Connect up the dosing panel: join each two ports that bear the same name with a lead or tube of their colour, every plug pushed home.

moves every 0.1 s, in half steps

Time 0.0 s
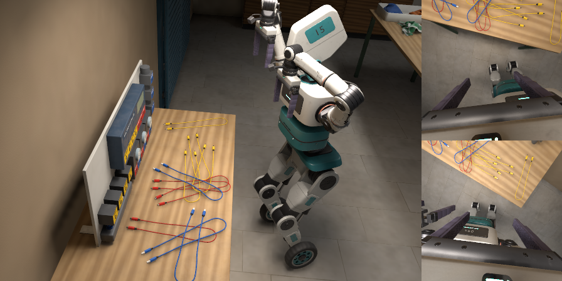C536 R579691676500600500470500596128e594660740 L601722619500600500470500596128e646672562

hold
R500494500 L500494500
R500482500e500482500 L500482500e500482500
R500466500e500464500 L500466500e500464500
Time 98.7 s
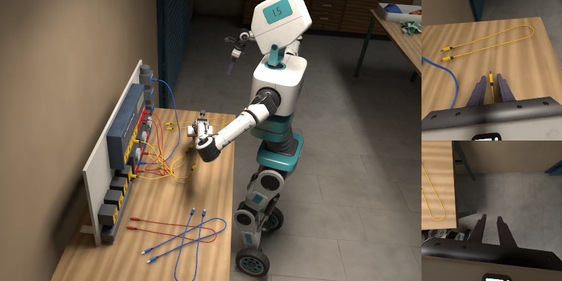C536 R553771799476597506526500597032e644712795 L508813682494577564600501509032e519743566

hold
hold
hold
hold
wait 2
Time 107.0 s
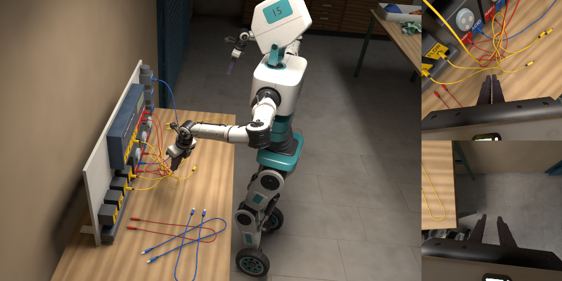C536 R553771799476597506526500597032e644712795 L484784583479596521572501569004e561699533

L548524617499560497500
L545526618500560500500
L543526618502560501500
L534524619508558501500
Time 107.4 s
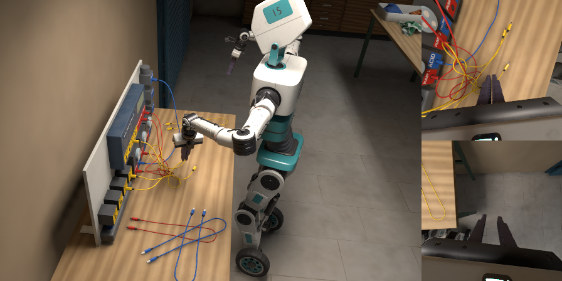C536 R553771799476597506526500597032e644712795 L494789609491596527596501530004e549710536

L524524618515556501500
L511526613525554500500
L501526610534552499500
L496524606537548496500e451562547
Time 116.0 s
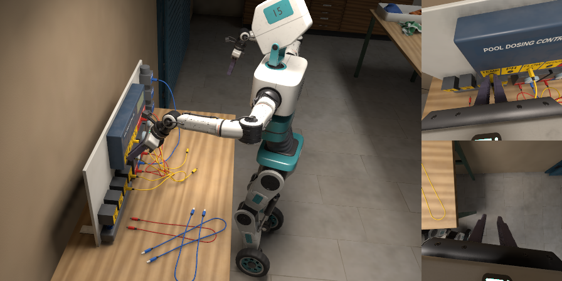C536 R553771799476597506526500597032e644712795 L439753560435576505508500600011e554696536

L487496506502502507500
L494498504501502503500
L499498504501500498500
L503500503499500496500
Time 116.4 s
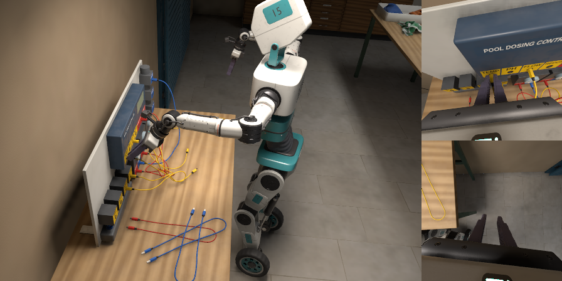C536 R553771799476597506526500597032e644712795 L439753561436576504507500600011e554695536

L505500504
hold
R500500500 L506500502
hold
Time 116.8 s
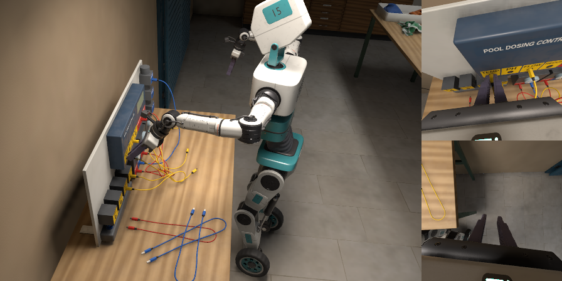C536 R552771799476597506526500597032e643712795 L439753560435576505508500600011e554695536

L506500502
R502500501 L503500503
L496500505
L490500505
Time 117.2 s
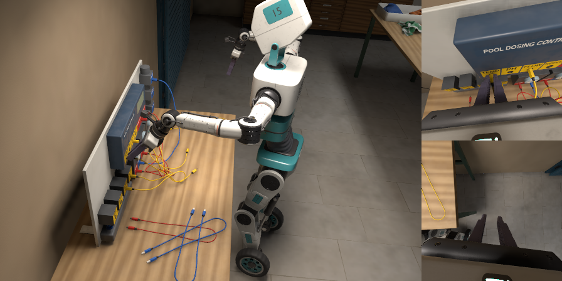C536 R553771799476597506526500597032e643712795 L439753561436577504507500600011e554696536

L488500504
hold
L495502503
L497502501
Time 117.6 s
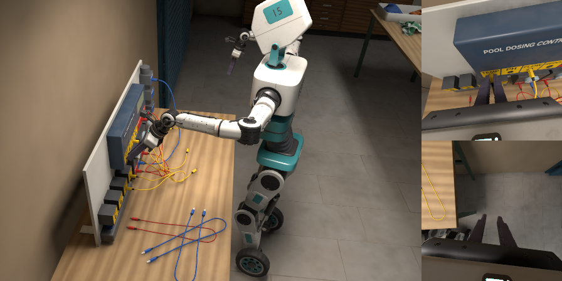C536 R553771799476597506526500597032e643712795 L439753561437577504507500600011e553697536

L499502502
hold
hold
L499500504500500500521
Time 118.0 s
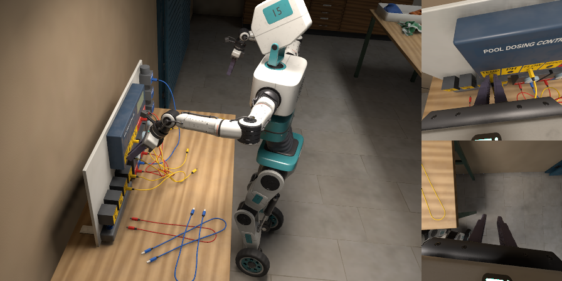C536 R553771799476597506526500597032e644712795 L439753561436577504507500600011e554696536

L499498502
L499496502
L501496503501502503500
L515490501
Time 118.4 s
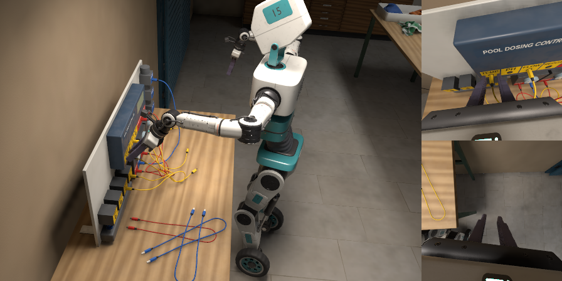C536 R553771799476597506526500597032e644712795 L439752561435576505508500600032e554696536

L530486497
L547478497
L561474499501504498500
L568482510499514497500
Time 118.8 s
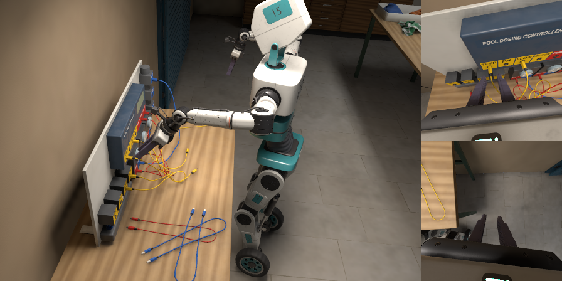C536 R553771799476597506526500597032e643712795 L450747561436576506510500599032e564686536

L566498522499528497475
L558518540499542496500
L554534554499554496500
L550546559499560496500
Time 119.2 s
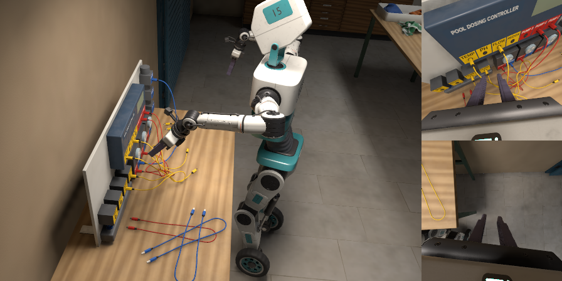C536 R553771799476597506526500597032e643712795 L464752570443578527543501590021e574687534

L548550558497564495500
L549552554497564497500
L549554554497564497500
L548556552495564496500
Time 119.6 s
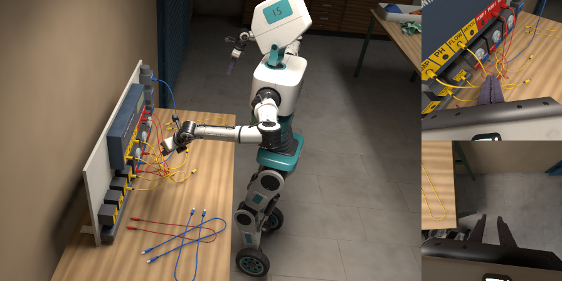C536 R553771799476597506526500597032e643712795 L474764583464580548580500559004e572697532

L549556550494564498500
L549556548496562499500
L550556546496562499500
L549558544494562498500
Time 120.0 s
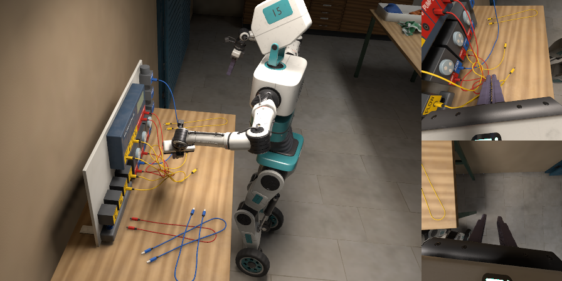C536 R553771799476597506526500597032e644712795 L485776593491582557599501515004e563703532

L547560541494562500500
L547562537496562501500
L544564533496562501500
L541562535496560501500
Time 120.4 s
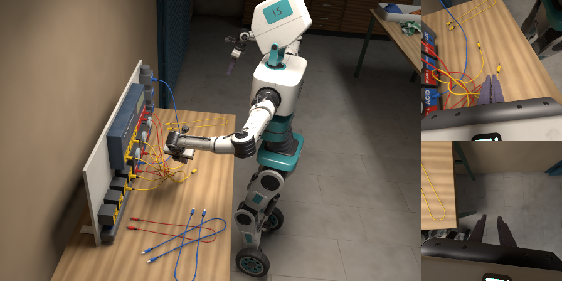C536 R553771799476597506526500597032e643712795 L495790602517584552595501468004e550711535

L538560532496554501528
L532552530497540501500
L527546526497526501500
L522536524497514501500
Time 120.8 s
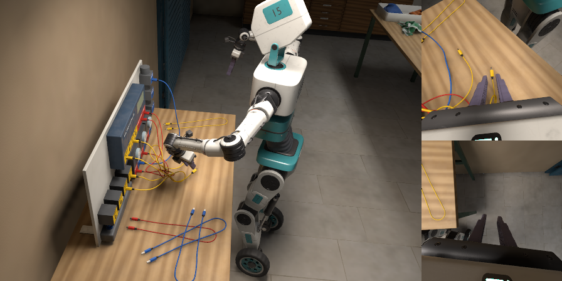C536 R553771799476597506526500597032e643712795 L502801608530585544582500443032e541719539

L516528520
L510520514
L506510508
L501504504
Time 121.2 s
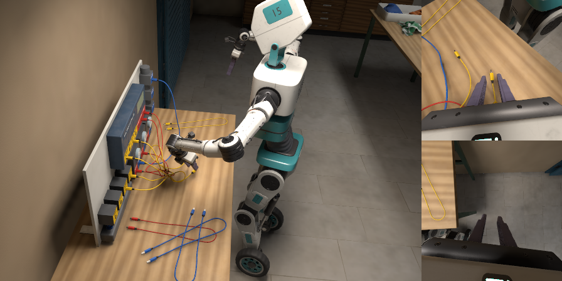C536 R553771799476597506526500597032e643712795 L504805611530585543582500442032e540720540

hold
hold
hold
L503510503
L506522508
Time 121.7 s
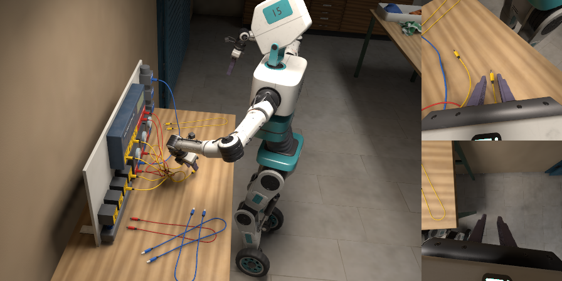C536 R553771799476597506526500597032e643712795 L505807612530585543582500443032e540721540

L507532511
L505536510
L502528507
L501518503
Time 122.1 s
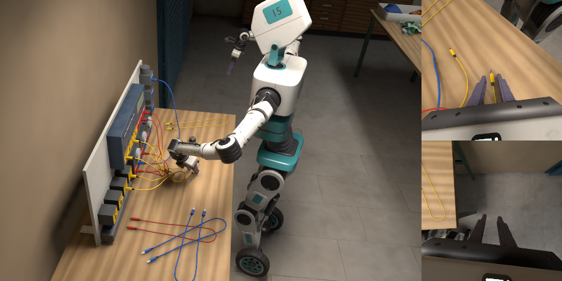C536 R553771799476597506526500597032e643712795 L505813614530585543582500442032e538723542

hold
hold
L498500499500500500468
hold
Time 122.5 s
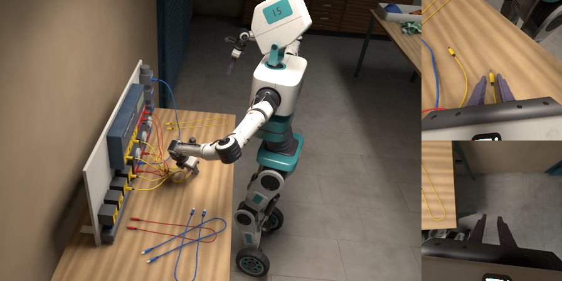C536 R553771799476597506526500597032e643712795 L505814613530585543582500442032e538724542

hold
hold
hold
hold
